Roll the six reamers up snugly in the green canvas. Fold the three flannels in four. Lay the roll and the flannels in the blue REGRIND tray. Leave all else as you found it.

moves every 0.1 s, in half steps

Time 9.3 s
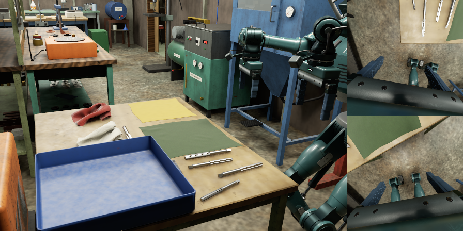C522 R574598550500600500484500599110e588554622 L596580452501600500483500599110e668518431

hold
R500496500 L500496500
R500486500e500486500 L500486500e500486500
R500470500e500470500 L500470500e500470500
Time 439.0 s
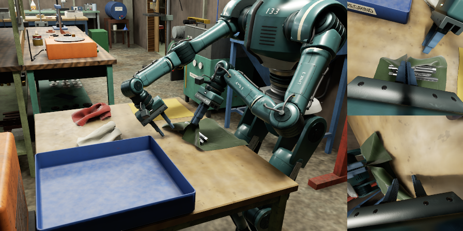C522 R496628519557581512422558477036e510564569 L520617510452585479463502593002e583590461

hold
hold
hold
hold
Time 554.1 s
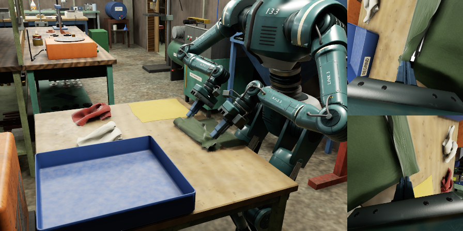C522 R517626554441577475430436469002e518577635 L537625500435575489566563542001e610585442

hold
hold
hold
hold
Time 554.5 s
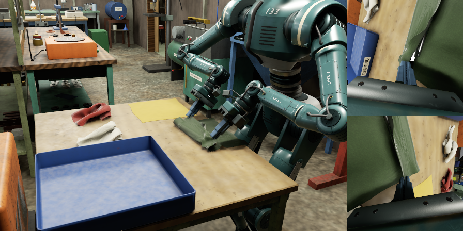C522 R517626554441577475430436469002e518577635 L537625500435575489566563542001e610585442

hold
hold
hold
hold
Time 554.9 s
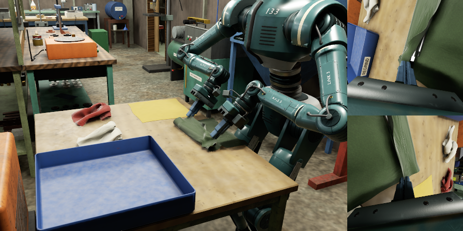C522 R517626554441577475430436469002e518577635 L537625501435575489566563542001e610585442

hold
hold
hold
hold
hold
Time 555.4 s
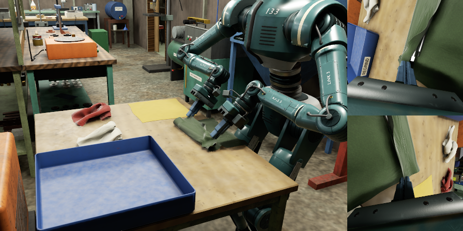C522 R517626554441577475430436469002e518577635 L537625501435575489566563542001e610585442

L500500500500500500512
hold
hold
hold
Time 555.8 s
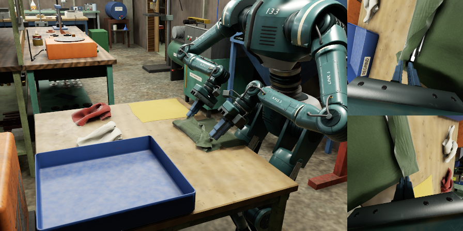C522 R517626554441577475430436469002e518577635 L537625500435575489566563542013e610585442

hold
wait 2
L499498498
L499498498501500502500
L499498498
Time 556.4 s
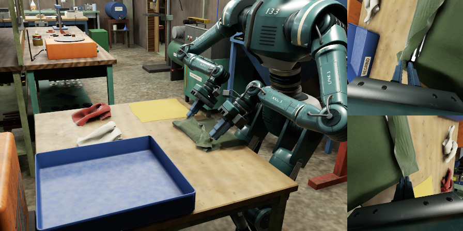C522 R517626554441577475430436469002e518577635 L537625500435575489565563542013e610584442

L500498500
L504494498501500497500
L508490498
L509486496502500495500
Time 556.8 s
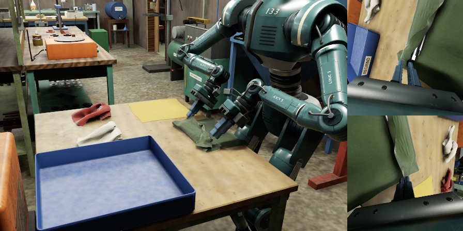C522 R517626554441577475430436469002e518577635 L538624500435576490566562542013e610584441

L509484496503500492500
L506482495503502487500
L503480492504504480500
L500480491504504476500
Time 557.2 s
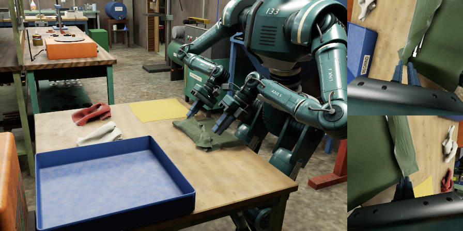C522 R517626554441577475430436469002e518577635 L539620499443582492572554543013e608581439

L496478488504506471500
L495482489504506469500e459474489
L490486489504504469500e456476493
L485494492505504470500
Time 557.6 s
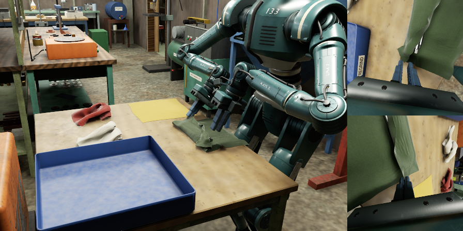C522 R517626554441577475430436469002e518577635 L538616496464593497584534542013e600576437

L479498495507502470500
L477500494506502468500
L473502496504502469500
L473504496504502469500
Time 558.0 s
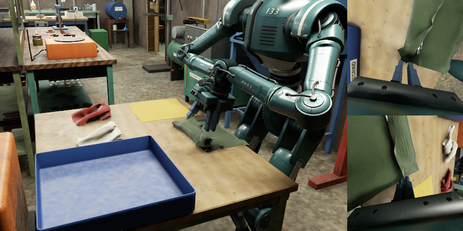C522 R517626554441577475430436469002e518577635 L532616495486599502590512541013e591574439

L475504495504502469500
L475502495505502470500
L475502495505502470500
L478502496506502472500e457486517
